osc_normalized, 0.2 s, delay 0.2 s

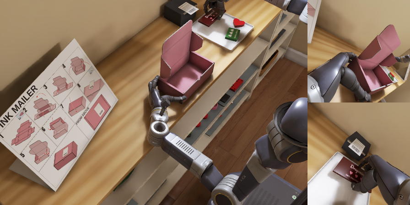R 662 -418 863, 0 0 -100, 100 -1 0, 36, tips 15 13 124, 15 82 125, 6 45 63, -10 42 56, -21 40 51. L 548 65 851, -4 -97 -22, -100 6 -6, 96, tips 16 22 117, 21 -115 119, 4 -112 122, -13 -110 120, -29 -106 101. Base. Camera 87 763 1816, 38 -49 -79, -78 -63 1

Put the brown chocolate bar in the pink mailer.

[-0.192, 0.179, 0.035, 0.000, 0.000, 0.000, 0.56, 0.000, 0.000, 0.000, 0.000, 0.000, 0.000, 0.000, 0.000, 0.000, 0.000, 0.000, 0.000, 0.000, 0.000, 0.000, 0.000, 0.000, 0.000, 0.000, 0.000, 0.000, -1.00, 0.000, 0.000, 0.000, 0.000, 0.000, 0.000, 0.000, 0.000, 0.000, 0.000, 0.000, 0.000, 0.000, 0.000, 0.000, 0.000, 0.000, 0.000]
